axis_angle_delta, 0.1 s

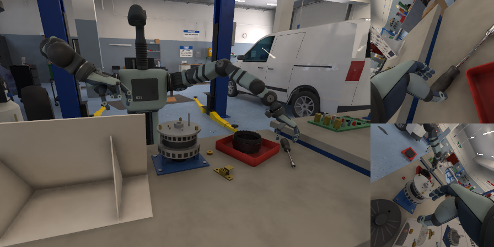R 551 -139 242, 3 21 -98, 11 97 22, 53, tips 13 7 104, 20 72 105, 6 72 106, -8 34 55. L 597 565 44, 1 -1 -100, -63 -78 0, 54, tips 12 -6 105, 18 -73 106, 3 -73 105, -11 -73 102. Base. Camera 1193 -116 384, -90 30 -33, 31 95 1

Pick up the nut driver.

right gripper: 5.3; thumb: 0.0 0.0 0.0; index: 0.0 0.0 0.0; middle: 0.0 0.0 0.0; ring: 0.0 0.0 -0.1
left position: 0.1 -0.2 -1.9; rotation: -0.07 0.13 0.99 0.5; gripper: 5.4; thumb: 0.0 0.0 0.0; index: 0.0 0.0 0.0; middle: 0.0 0.0 0.0; ring: 0.0 0.0 0.0
base: 0.0 0.0 0.0
